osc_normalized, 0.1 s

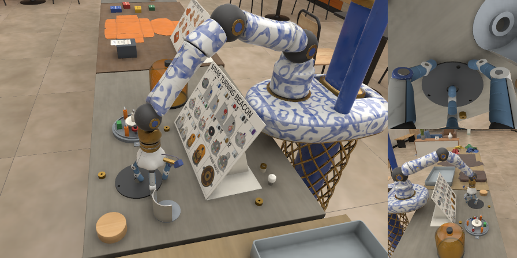R 590 192 16, 0 0 -100, 91 42 0, 70, tips 0 -44 147, 37 21 147, -37 21 146. Base. Camera 635 848 722, -20 -77 -60, -97 23 4

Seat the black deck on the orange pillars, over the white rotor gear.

[0.001, 0.000, -0.009, 0.000, 0.000, 0.000, 0.01, 0.000, 0.000, 0.000, 0.000, 0.000, 0.000, 0.000, 0.000, 0.000, 0.000, 0.000, 0.000]
